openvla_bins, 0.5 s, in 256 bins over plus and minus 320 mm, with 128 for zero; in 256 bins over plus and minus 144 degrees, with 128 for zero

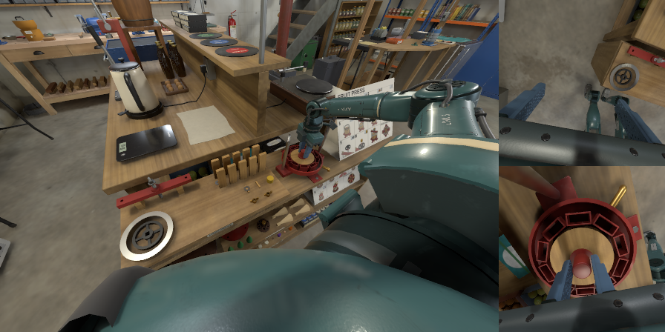R 238 -60 730, 0 69 72, 32 68 -65, 29. L -533 34 178, 0 69 72, 82 -42 40, 110. Base. Head -35 46. Camera 560, 0 -69 -72

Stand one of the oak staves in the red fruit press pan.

127 123 123 128 128 128 97 128 128 128 128 128 128 255 128 128 128 128 128
